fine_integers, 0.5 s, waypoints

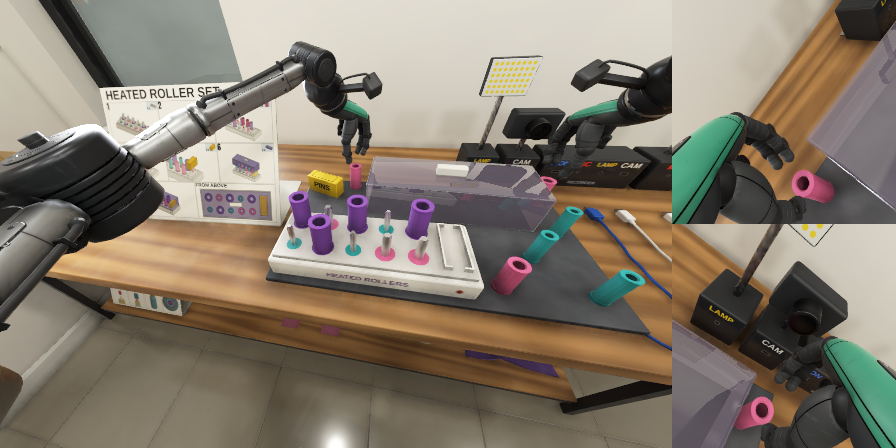R 713 -335 108, 0 0 -100, 100 -8 0, 42, tips 15 18 125, 23 75 126, 6 75 125, -10 40 66, -22 39 60. L 741 81 105, 1 0 -100, -91 42 -1, 35, tips 15 -22 125, 23 -72 125, 6 -72 125, -10 -40 66, -22 -39 60. Base. Camera 230 18 358, 71 17 -69, 18 -98 -6
71258,-33493,10753,-23124,-21265,-15,4178,1473,1844,12468,2342,7526,12577,627,7518,12539,-1018,4046,6565,-2161,3893,5968,74052,8142,10500,-16817,26441,-43,3546,1482,-2163,12457,2329,-7202,12547,616,-7215,12506,-996,-4008,6643,-2164,-3929,5958,0,0,0

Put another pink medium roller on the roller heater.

71108,-33344,7061,-23253,-21182,-103,3539,1522,2239,12418,2342,7231,12527,627,7272,12489,-1024,4059,6482,-2135,3888,5974,74086,8100,10502,-16816,26442,-41,3570,1467,-2151,12457,2331,-7283,12547,617,-7207,12506,-982,-4014,6680,-2127,-3857,5906,14,-5,2
